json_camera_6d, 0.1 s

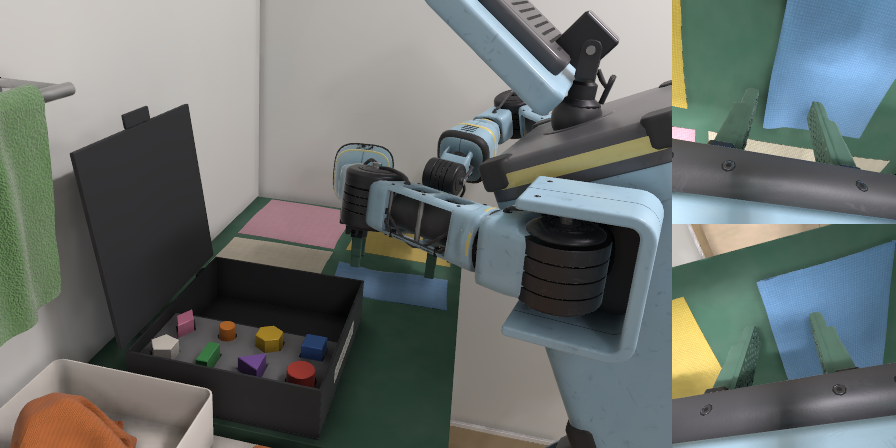R 207 94 1291, -7 91 40, -22 38 -90, 48. L 49 71 1321, -7 92 39, -22 37 -90, 48. Base. Camera 629, 6 -91 -40
{"right": {"position": [0.207, 0.094, 1.291], "rotation": [0.973, 0.150, -0.178, -0.223, 0.377, -0.899], "gripper": 0.048}, "left": {"position": [0.049, 0.071, 1.321], "rotation": [0.974, 0.145, -0.173, -0.215, 0.369, -0.904], "gripper": 0.048}, "base": [0.000, 0.000, 0.000]}

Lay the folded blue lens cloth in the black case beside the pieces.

{"right": {"position": [0.207, 0.099, 1.295], "rotation": [0.973, 0.150, -0.178, -0.223, 0.377, -0.899], "gripper": 0.044}, "left": {"position": [0.048, 0.076, 1.324], "rotation": [0.974, 0.143, -0.173, -0.216, 0.377, -0.901], "gripper": 0.044}, "base": [0.000, 0.000, 0.000]}
